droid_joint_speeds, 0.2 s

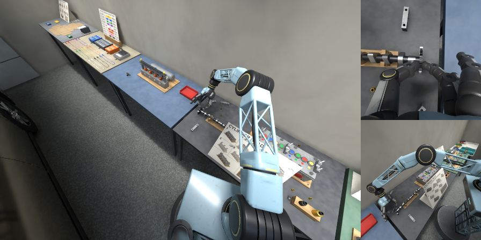R joints -8 72 20 57 0 76 -51, 768 311 81, -46 18 -87, 35 93 1, 1, tips 0 -14 175, 30 95 176, 0 10 177, -30 95 176. Torso joints 638. Base. Camera 9 229 938, 54 20 -82, 35 -94 0

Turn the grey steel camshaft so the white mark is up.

[0.00, 0.01, 0.00, -0.01, 0.00, 0.01, 0.00, 1.00, 0.000, -0.066, 0.028, 0.000, 0.000, 0.000, 0.000, 0.086, 0.043, 0.000, 0.000, 0.000, -0.001, 0.000, 0.000, 0.00]
